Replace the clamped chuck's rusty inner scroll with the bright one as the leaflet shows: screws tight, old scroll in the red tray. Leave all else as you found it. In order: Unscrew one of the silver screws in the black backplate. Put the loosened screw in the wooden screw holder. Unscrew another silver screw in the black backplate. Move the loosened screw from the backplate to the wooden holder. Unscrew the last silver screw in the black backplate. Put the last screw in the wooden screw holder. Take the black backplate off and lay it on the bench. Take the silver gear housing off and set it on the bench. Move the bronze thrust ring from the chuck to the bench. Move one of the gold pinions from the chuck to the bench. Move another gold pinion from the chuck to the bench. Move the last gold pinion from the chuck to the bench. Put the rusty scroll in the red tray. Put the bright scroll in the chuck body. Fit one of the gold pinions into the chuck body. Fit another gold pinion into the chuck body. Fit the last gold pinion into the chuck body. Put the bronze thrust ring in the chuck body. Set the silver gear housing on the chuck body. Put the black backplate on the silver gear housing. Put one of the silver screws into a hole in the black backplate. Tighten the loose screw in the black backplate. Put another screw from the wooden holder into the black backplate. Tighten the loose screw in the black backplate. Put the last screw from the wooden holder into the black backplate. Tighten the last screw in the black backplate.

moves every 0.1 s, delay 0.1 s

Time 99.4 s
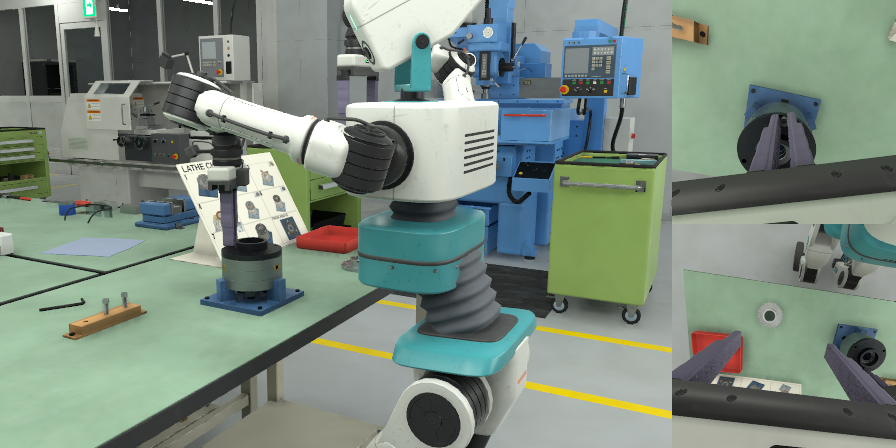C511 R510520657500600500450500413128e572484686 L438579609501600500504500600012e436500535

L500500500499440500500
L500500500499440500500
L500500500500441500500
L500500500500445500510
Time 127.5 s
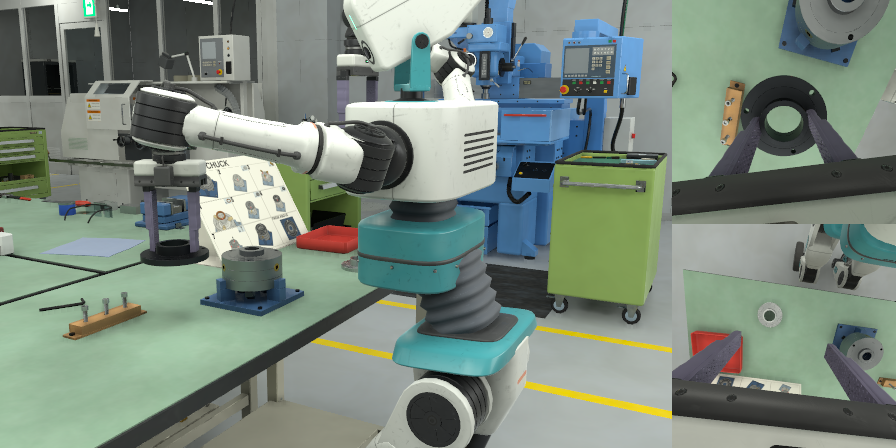C511 R510520657500600500450500413128e572484686 L416573563500600500599500488070e436505492

L482543480e501518488
L493550491e498517498
L499548498e497516502
L501538501e496515506
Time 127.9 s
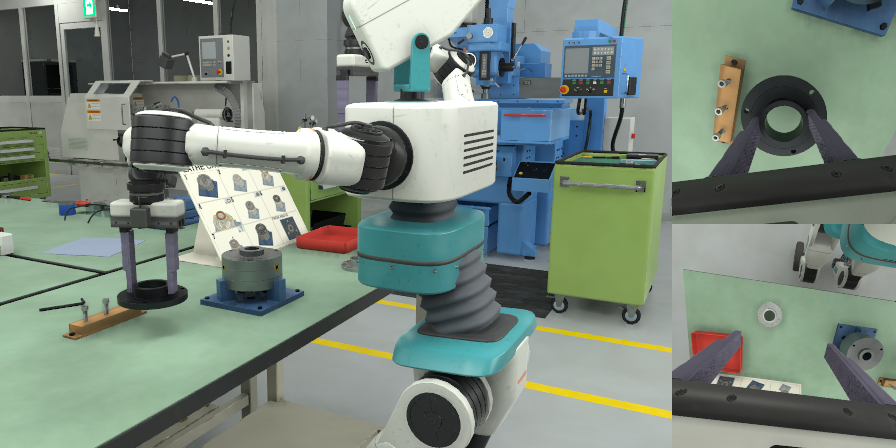C511 R510520657500600500450500413128e572484686 L409593554500600500599500488070e436513485

L501527501e497509506
L501515502
L501506501
L501500501
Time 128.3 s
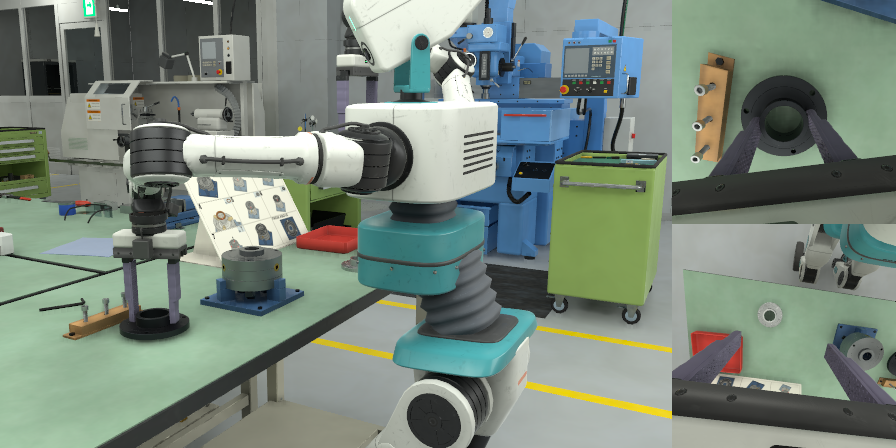C511 R510520657500600500450500413128e572484686 L409605555500600500599500488070e435518487

L501502500500500500510
hold
hold
hold
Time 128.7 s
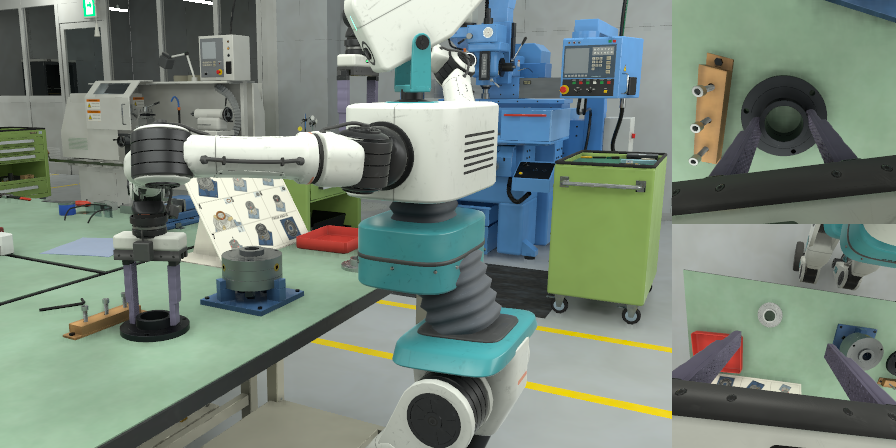C511 R510520657500600500450500413128e572484686 L409606555500600500599500488070e435519487

hold
hold
hold
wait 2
L500493500
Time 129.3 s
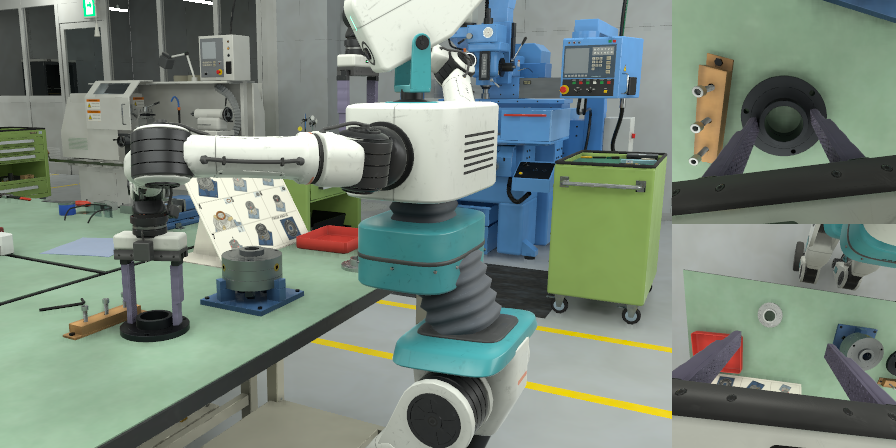C511 R510520657500600500450500413128e572484686 L409606555500600500599500488080e435519487

L500484500
L500473500
L500464500500500500492
L502454502500501500500
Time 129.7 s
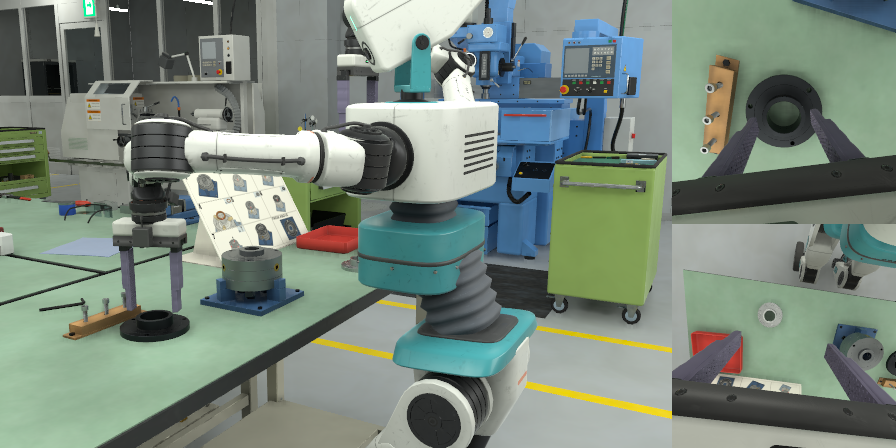C511 R510520657500600500450500413128e572484686 L409595555500600500599500488080e436515486

L505449506499502500500
L516455517499503499500
L526467529500503499500e496481521
L533482538500503500500
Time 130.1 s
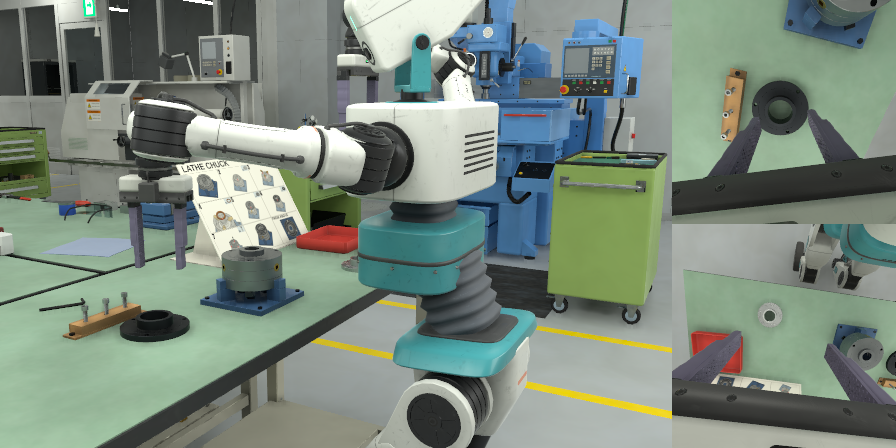C511 R510520657500600500450500413128e572484686 L414577560500600500599500485072e436510487

L537494542500503500500
L538500543
L538500543500502500500
L539500544500503500500e498491544
